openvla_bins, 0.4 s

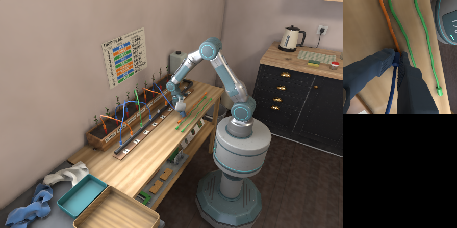R 89 5 1635, 31 82 48, 33 38 -86, 12. Base. Camera 1001, -1 -80 -60

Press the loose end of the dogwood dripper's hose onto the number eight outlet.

122 102 99 125 117 142 1 128 128 128
